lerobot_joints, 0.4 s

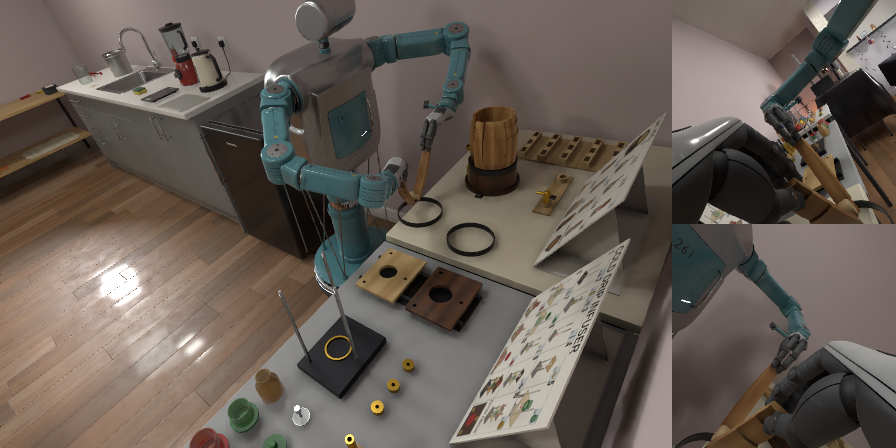R joints 84 44 -84 64 -26 84 89, 503 -181 947, -22 52 -82, -14 82 56, 2, tips 15 37 124, 24 54 125, 6 55 125. L joints 99 47 -111 111 -8 11 93, 459 19 947, 4 -57 -82, -28 79 -55, 2, tips 16 -37 124, 24 -54 125, 6 -55 125. Torso joints 260. Base. Camera 1160 -919 1575, -65 47 -60, 69 69 -21
{"right_j1.pos": 83.9, "right_j2.pos": 44.0, "right_j3.pos": -84.1, "right_j4.pos": 63.6, "right_j5.pos": -25.9, "right_j6.pos": 83.6, "right_j7.pos": 88.9, "right_grip.pos": 3, "right_thumb_x.pos": 15.5, "right_thumb_y.pos": 36.9, "right_thumb_z.pos": 123.6, "right_index_x.pos": 24.0, "right_index_y.pos": 54.2, "right_index_z.pos": 125.4, "right_middle_x.pos": 6.3, "right_middle_y.pos": 54.6, "right_middle_z.pos": 124.9, "left_j1.pos": 98.6, "left_j2.pos": 46.8, "left_j3.pos": -110.5, "left_j4.pos": 111.4, "left_j5.pos": -8.0, "left_j6.pos": 11.1, "left_j7.pos": 93.0, "left_grip.pos": 3, "left_thumb_x.pos": 15.6, "left_thumb_y.pos": -37.0, "left_thumb_z.pos": 123.8, "left_index_x.pos": 23.8, "left_index_y.pos": -54.1, "left_index_z.pos": 124.7, "left_middle_x.pos": 6.4, "left_middle_y.pos": -54.9, "left_middle_z.pos": 124.9, "t1.pos": 260.3, "forward.pos": 0.0, "left.pos": 0.0, "turn_left.pos": 0.0}

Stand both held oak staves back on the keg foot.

{"right_j1.pos": 85.2, "right_j2.pos": 37.0, "right_j3.pos": -83.8, "right_j4.pos": 49.9, "right_j5.pos": -26.5, "right_j6.pos": 90.9, "right_j7.pos": 85.5, "right_grip.pos": 0, "right_thumb_x.pos": 24.2, "right_thumb_y.pos": 85.0, "right_thumb_z.pos": 90.6, "right_index_x.pos": 15.0, "right_index_y.pos": 20.2, "right_index_z.pos": 102.4, "right_middle_x.pos": 3.5, "right_middle_y.pos": 30.4, "right_middle_z.pos": 108.8, "left_j1.pos": 98.7, "left_j2.pos": 44.3, "left_j3.pos": -109.9, "left_j4.pos": 107.3, "left_j5.pos": -7.6, "left_j6.pos": 11.9, "left_j7.pos": 93.1, "left_grip.pos": 0, "left_thumb_x.pos": 23.5, "left_thumb_y.pos": -85.3, "left_thumb_z.pos": 91.7, "left_index_x.pos": 15.9, "left_index_y.pos": -24.3, "left_index_z.pos": 104.9, "left_middle_x.pos": 3.8, "left_middle_y.pos": -27.1, "left_middle_z.pos": 105.0, "t1.pos": 260.3, "forward.pos": 0.0, "left.pos": -0.1, "turn_left.pos": 0.0}
